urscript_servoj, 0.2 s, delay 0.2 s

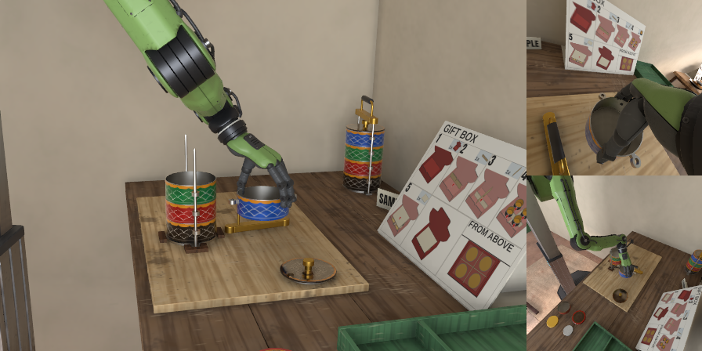R joints -18 38 90 -87 125, 260 -512 928, 8 -9 -99, -44 -90 5, 96, tips 13 -15 121, 21 105 125, 2 103 128, -14 101 123. Torso joints 942. Base. Camera -946 -544 1322, 96 3 -28, 4 -100 2
servoj([-0.3166, 0.6577, 1.5734, -1.5264, 2.1798])
rq_move(0)
set_thumb([0.013, -0.015, 0.121])
set_index([0.021, 0.105, 0.125])
set_middle([0.002, 0.103, 0.128])
set_ring([-0.014, 0.101, 0.123])
set_torso([0.942])
set_base([0.000, 0.000, 0.0000])

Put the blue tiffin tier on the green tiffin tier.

servoj([-0.4474, 0.7533, 1.8370, -1.5188, 2.0445])
rq_move(18)
set_thumb([0.009, -0.004, 0.123])
set_index([0.021, 0.098, 0.127])
set_middle([0.004, 0.092, 0.129])
set_ring([-0.012, 0.092, 0.124])
set_base([0.000, 0.000, 0.0002])
